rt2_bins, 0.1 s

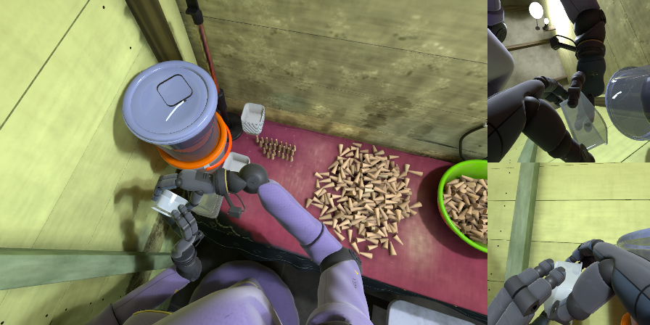R 427 -114 283, -3 87 -49, 67 38 63, 60, tips 17 1 105, 26 77 106, 7 77 106. L 408 -100 263, 86 9 51, 39 54 -75, 83, tips 17 11 104, 26 -92 106, 7 -92 106. Camera 222 -247 856, 34 -10 -94, -47 -88 -7

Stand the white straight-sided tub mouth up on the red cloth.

0 128 126 129 128 128 128 117 128 128 128 128 128 128 128 128 128 123 127 125 128 128 128 0 128 128 128 128 128 128 128 128 128
